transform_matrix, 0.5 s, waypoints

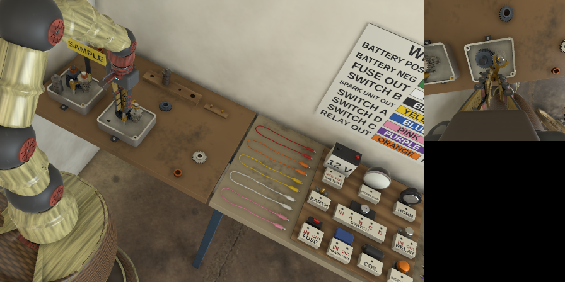R 462 77 144, 0 0 -100, -4 -100 0, 15. Base. Camera -192 -467 1169, 56 18 -81, 50 -85 16
matrix: 0.999 -0.036 0.000 0.462 -0.036 -0.999 -0.002 0.077 0.001 0.002 -1.000 0.144; gripper: 0.015
base: 0.000 0.000 0.000

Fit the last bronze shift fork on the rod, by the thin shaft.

matrix: 0.999 -0.036 -0.001 0.462 -0.036 -0.999 -0.003 0.078 0.000 0.003 -1.000 0.116; gripper: 0.000
